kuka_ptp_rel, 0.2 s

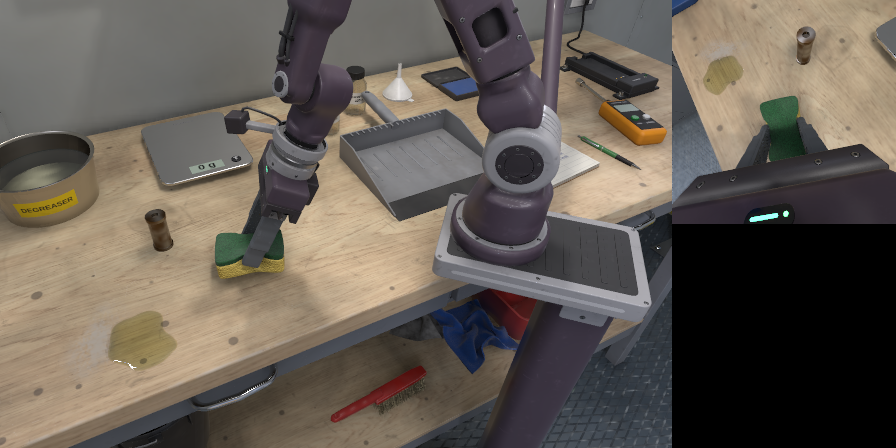R joints 2 26 25 137 51 -9 118, 437 91 43, 37 19 -91, 46 -89 0, 45. Camera 161 556 538, 23 -72 -65, -95 -31 1

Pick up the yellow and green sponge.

PTP_REL {A1 -22.21, A2 -2.54, A3 -22.71, A4 -6.42, A5 -2.94, A6 12.71, A7 4.14}
GRIP(44.0)
